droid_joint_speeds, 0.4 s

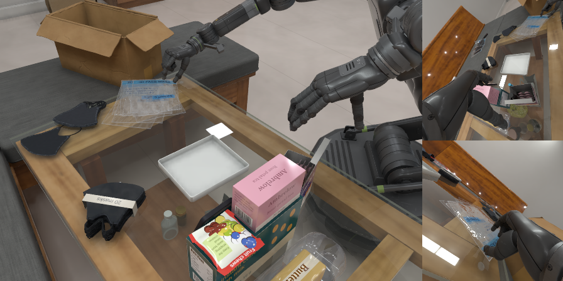R joints 103 19 -108 45 20 24 66, 809 -41 30, 36 45 -82, 51 64 57, 24, tips 15 20 125, 15 74 125, 6 44 74, -10 40 66, -21 39 60. L joints -22 61 96 128 94 -98 9, 352 479 279, 0 0 -100, -100 0 0, 96, tips 15 12 123, 21 -106 124, 4 -106 125, -13 -107 122, -28 -104 102. Torso joints 24. Camera 476 1017 664, 13 -75 -65, -99 -17 0

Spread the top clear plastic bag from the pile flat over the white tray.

[-0.18, 0.30, 0.43, 0.70, 0.06, -0.69, -0.36, 0.74, 0.000, 0.000, 0.000, 0.000, 0.000, 0.000, 0.000, 0.000, 0.000, 0.000, 0.000, 0.000, 0.000, 0.000, 0.000, 0.00, 0.00, 0.00, 0.00, 0.00, 0.00, 0.00, 0.00, 0.000, 0.000, 0.000, 0.000, 0.000, 0.000, 0.000, 0.000, 0.000, 0.000, 0.000, 0.000, 0.000, 0.000, 0.000, 0.000]
